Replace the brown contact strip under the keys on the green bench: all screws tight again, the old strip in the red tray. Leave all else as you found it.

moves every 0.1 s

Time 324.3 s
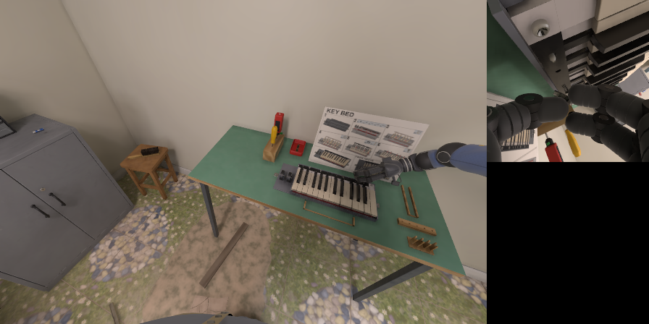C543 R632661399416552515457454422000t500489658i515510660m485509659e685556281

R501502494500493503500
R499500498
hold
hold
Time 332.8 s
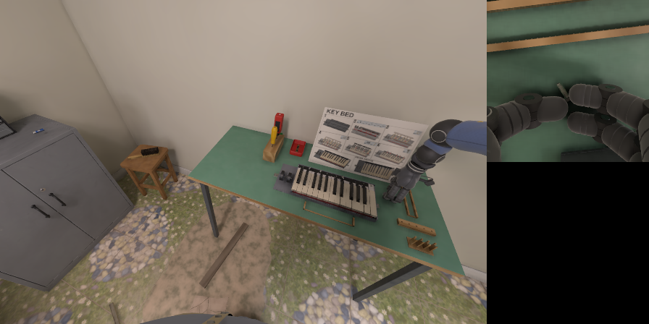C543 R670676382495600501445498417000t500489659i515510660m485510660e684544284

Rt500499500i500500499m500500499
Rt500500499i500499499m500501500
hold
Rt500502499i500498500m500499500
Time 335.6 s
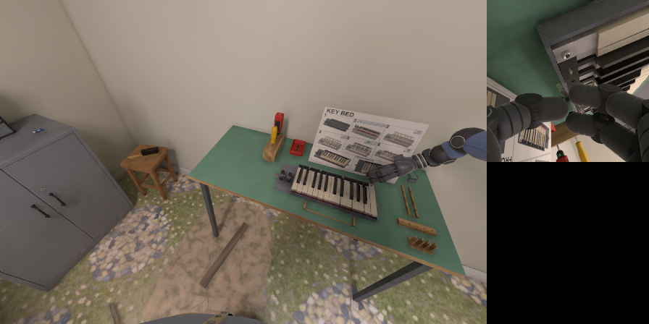C543 R644660397425564516449458425000t500489659i515510660m485509659e687560278

R482502503501498509500
R484502502501497507500
R485502501502497506500
R485502501502497505500
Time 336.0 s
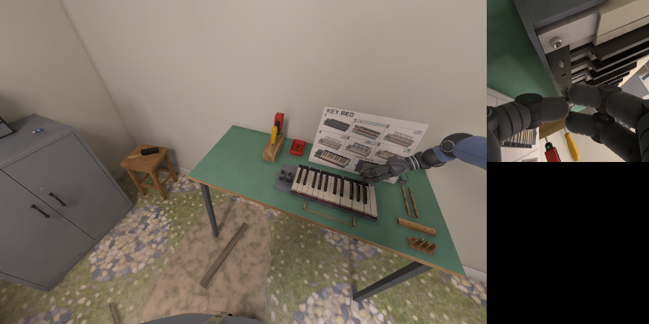C543 R637661398418555513457455422000t500489659i515510660m485509659e685564281

R485502500501496505500
R486502501501496505500
R490504500
R495505498500500502500
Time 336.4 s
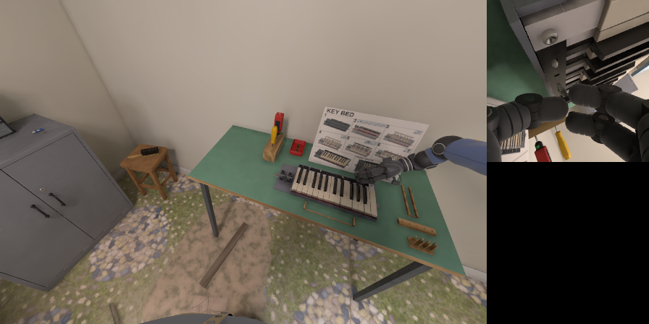C543 R632662398414551510463453420000t500489659i515510660m485509659e684566284

R498503498500500501500
hold
hold
R499500500
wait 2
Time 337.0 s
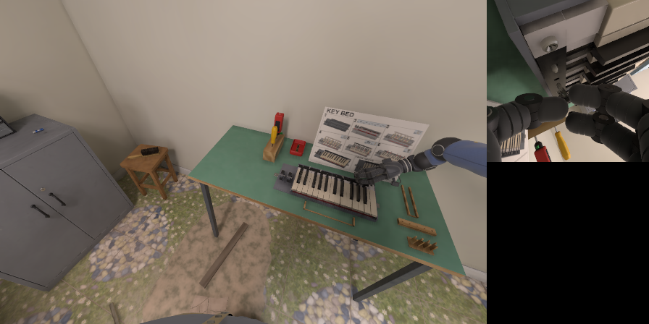C543 R632663398414550510463453420000t500489659i515510660m485509659e684567284

R500501499
hold
R500501499
R500501499
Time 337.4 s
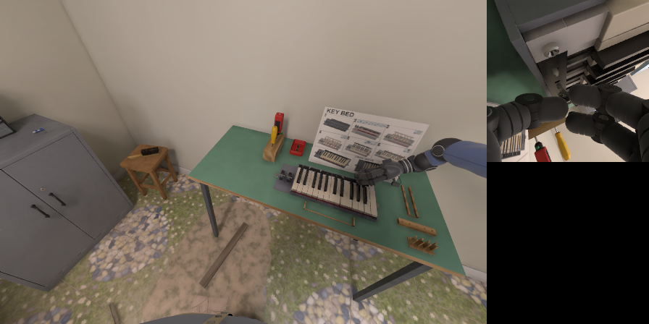C543 R633663398414550510463453420000t500489659i515510660m485509659e684567284

R501501499
R500500499
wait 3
R499500500
hold
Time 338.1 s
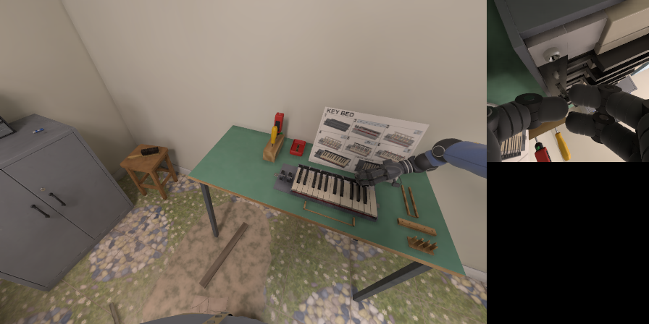C543 R633664397414550510463453420000t500489659i515510660m485509659e684567284

R499501500
hold
hold
hold
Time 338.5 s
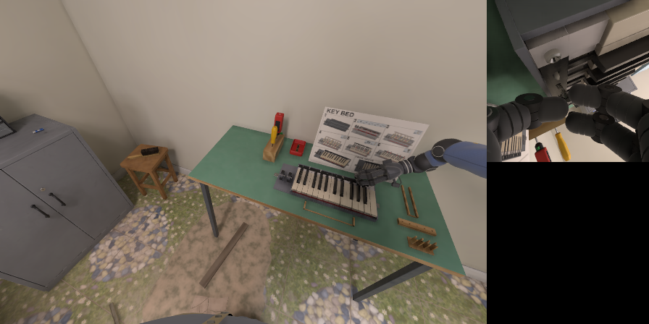C543 R633664397414550510463453420000t500489658i515510660m485509659e684568284

hold
R498499501
Rt500501500i500497498
R497500501
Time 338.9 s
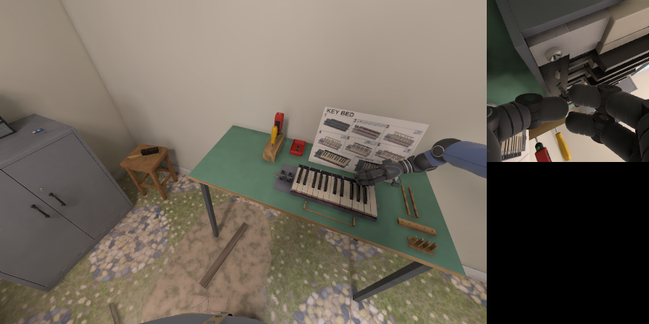C543 R633664398414550510463453420000t500489659i515509660m485509659e684568284

hold
hold
R499500500
hold
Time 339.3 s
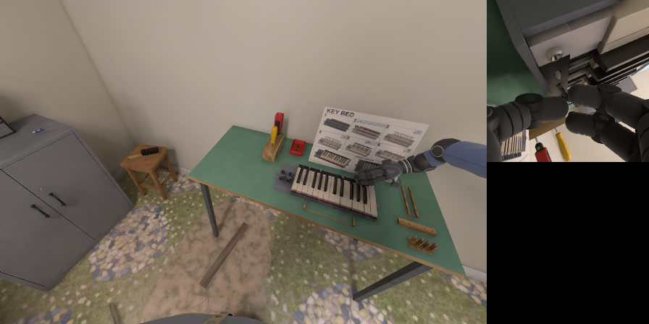C543 R633664398414550510463453420000t500489659i515509660m485509659e684568284

hold
hold
hold
R498500499
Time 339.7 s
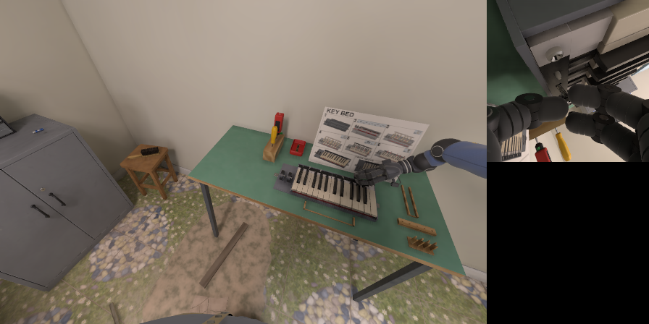C543 R633664398414550510463453420000t500489659i515509660m485509659e683568284

hold
R499500499
hold
R499501500
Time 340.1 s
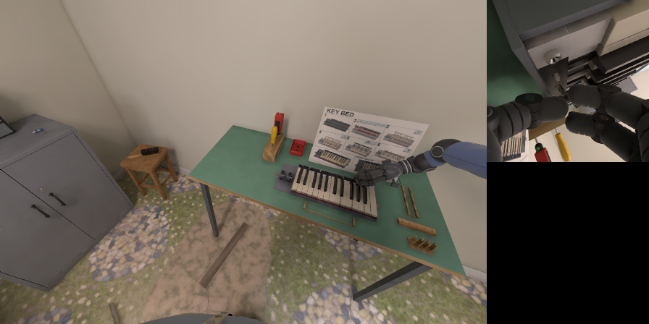C543 R633664398414550510463453420000t500489659i515509660m485509659e684568284

hold
hold
hold
R500499499i500499500
hold
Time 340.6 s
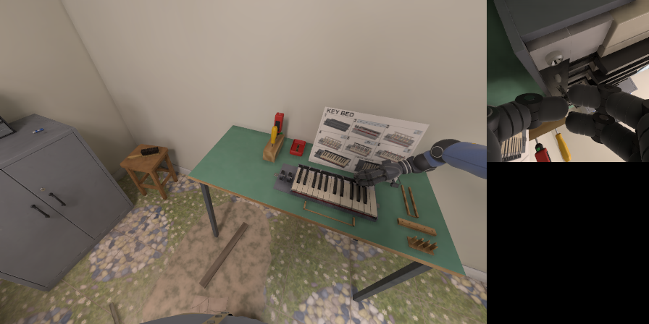C543 R633664397414550510463453420000t500489659i515509660m485509659e684568284

R501500500
R501500500
R501499500
hold
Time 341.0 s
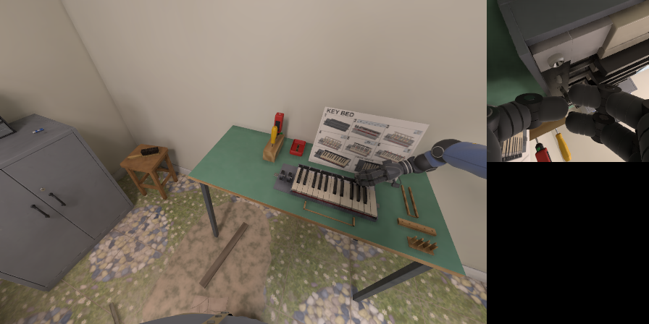C543 R634664397414550510463453420000t500489659i515510660m485509659e684568284

hold
R499500500
hold
hold
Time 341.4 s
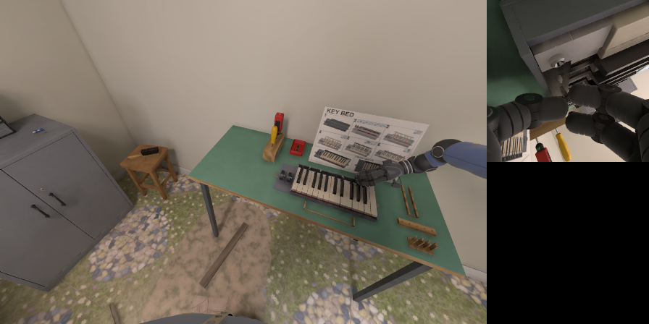C543 R634664397414550510463453420000t500489659i515510660m485509659e684568284

hold
hold
hold
hold
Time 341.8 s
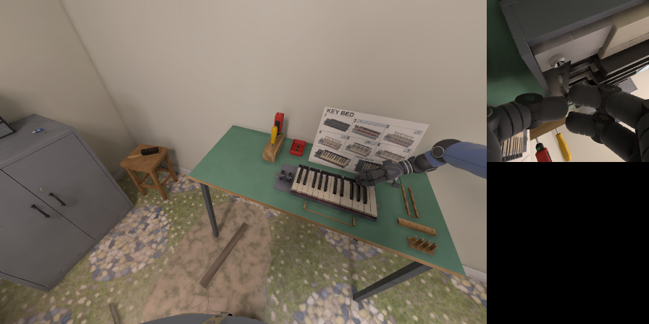C543 R634664397414550510463453420000t500489659i515510660m485509659e684568284

R500500500
hold
R500500499
R501500499
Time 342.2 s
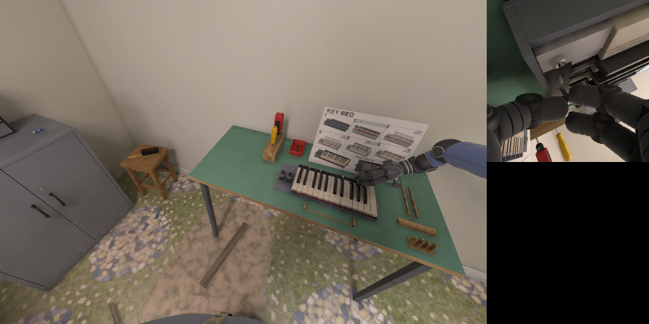C543 R634665397414550510463453420000t500489659i515510661m485509659e684568284

hold
R500500500
hold
hold
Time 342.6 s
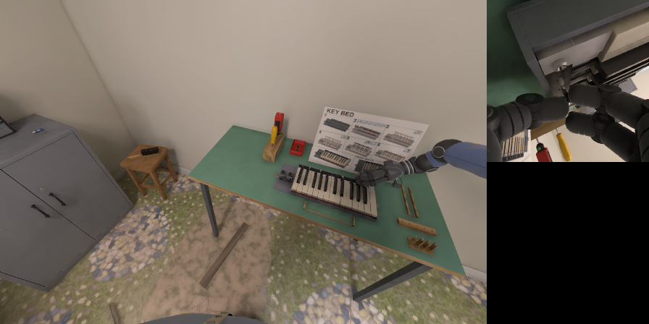C543 R635665397414550510463453420000t500489659i515509660m485509659e683568284

Rt500501499
hold
hold
R499499500
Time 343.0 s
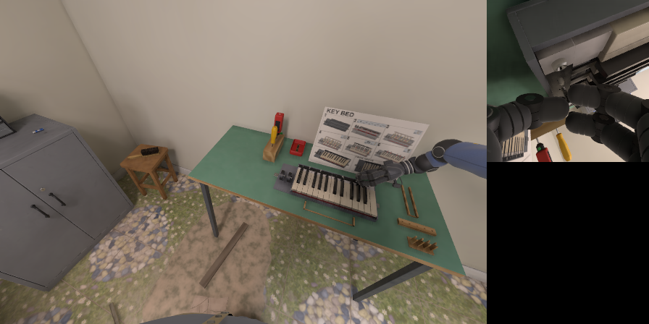C543 R635665397414550510463453420000t500490658i515509660m485509659e683568284

hold
R499499500
hold
hold
hold
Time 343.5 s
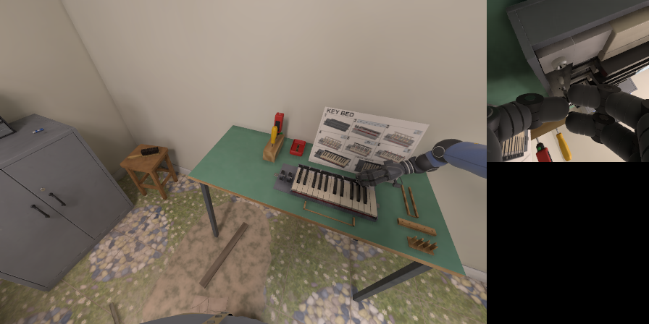C543 R635665397414550510463453420000t500490658i515509660m485509659e683568284

R499500501
hold
hold
R498500499
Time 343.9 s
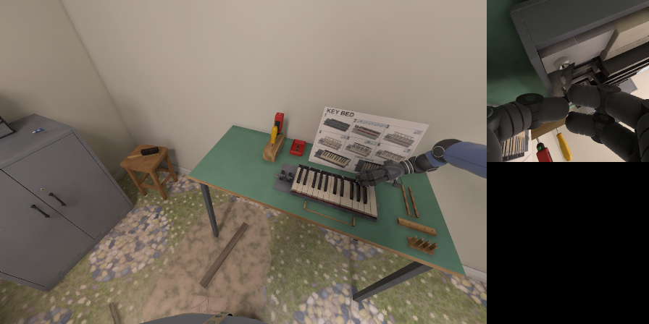C543 R635665398414550510463453420000t500490658i515509660m485509659e683568285

R498501499
hold
hold
hold
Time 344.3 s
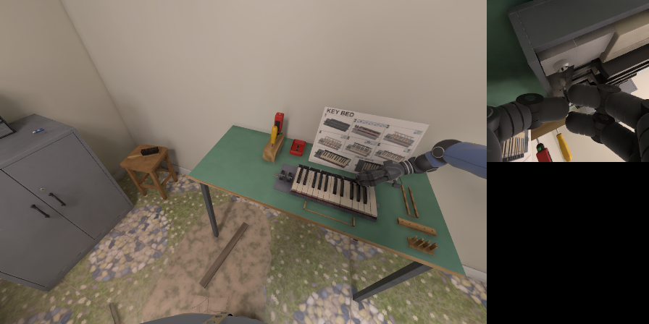C543 R635665397414550510463453420000t500490658i515509660m485509659e683568285

hold
hold
hold
R499500500
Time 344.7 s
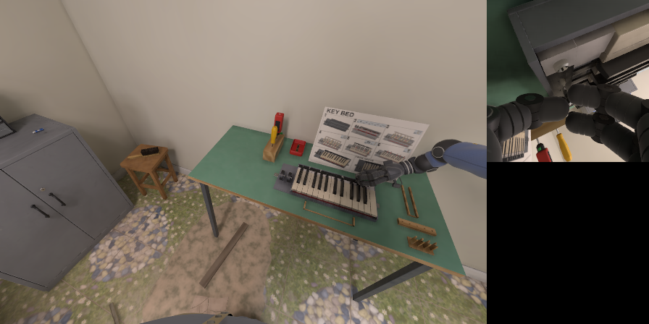C543 R635665397414550510463453420000t500490658i515509660m485509659e683568285

hold
R499501500
hold
Ri500498499
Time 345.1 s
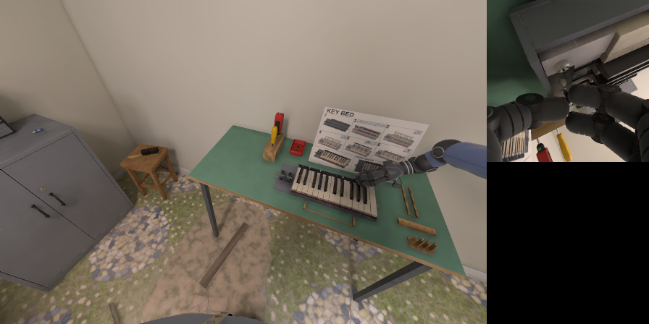C543 R635665398414550510463453420000t500490658i515509660m485509659e683568285

hold
hold
hold
hold
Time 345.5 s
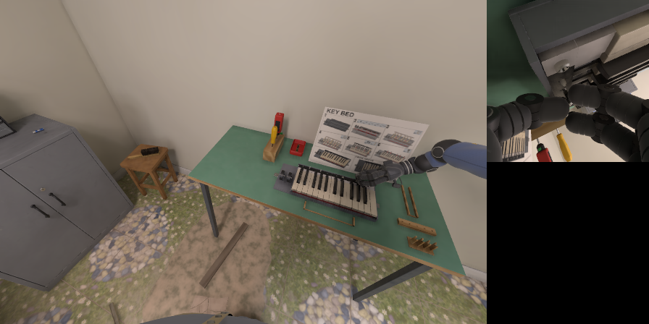C543 R635665398414550510463453420000t500490658i515509660m485509659e683568285

hold
hold
hold
hold
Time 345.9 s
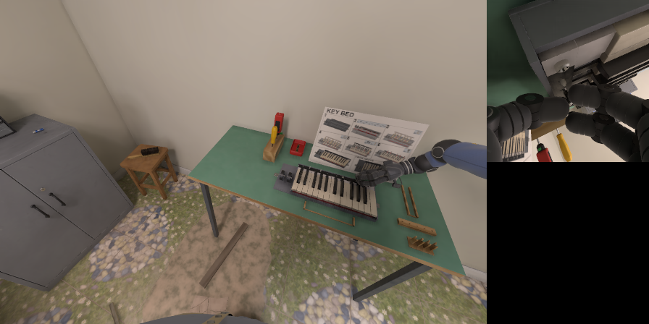C543 R635665398414550510463453420000t500490658i515509660m485509659e683568285

R499500500
hold
hold
hold
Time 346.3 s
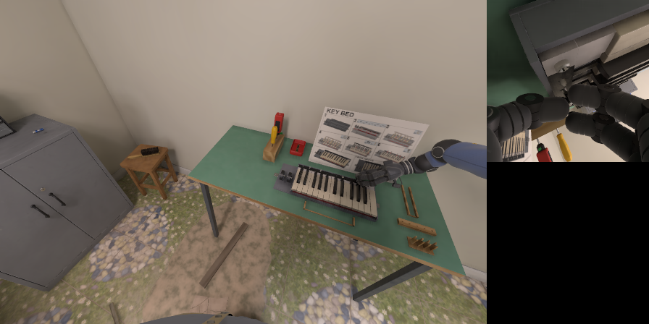C543 R635665398414550510463453420000t500490658i515509660m485509659e683568285

hold
hold
hold
hold
